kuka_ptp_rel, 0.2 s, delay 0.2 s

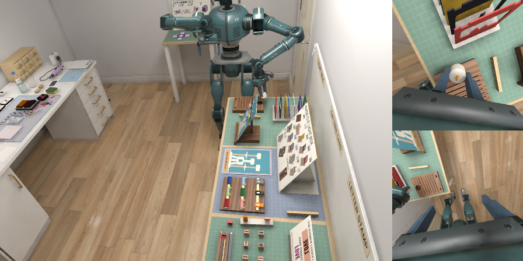R joints 118 30 -94 102 -65 95 -108, 407 -88 407, 0 0 -100, 0 -100 0, 110. L joints 88 49 -115 110 68 -73 123, 430 250 112, 12 18 -98, 81 -58 -1, 36. Torso joints 479. Base. Camera 2141 245 1283, -73 -22 -65, -17 98 -13

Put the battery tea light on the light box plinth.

R: PTP_REL {A1 -0.01, A2 0.08, A3 0.00, A4 0.04, A5 -0.01, A6 -0.01, A7 -0.04}
L: PTP_REL {A1 -1.53, A2 -1.27, A3 -0.17, A4 -1.01, A5 -0.98, A6 0.18, A7 1.68}
L: GRIP(31.8)
